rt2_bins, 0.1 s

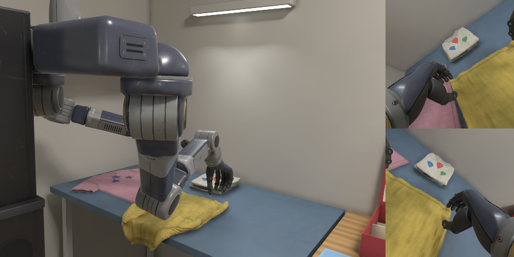R 622 11 83, 2 7 -100, 100 9 3, 36, tips 15 21 124, 21 72 125, 4 72 126, -13 73 122, -27 75 109. L 604 221 82, 4 -6 -100, -100 -9 -4, 36, tips 15 -22 124, 21 -72 125, 4 -72 125, -13 -73 121, -28 -75 110. Base. Camera -344 -623 484, 78 60 -16, 61 -79 4

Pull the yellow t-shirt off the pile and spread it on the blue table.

0 135 128 120 128 128 128 159 128 128 128 128 128 128 128 128 128 128 128 128 128 128 128 135 128 120 128 128 128 160 128 128 128 128 128 128 128 128 128 128 128 128 128 128 128 128 128 128
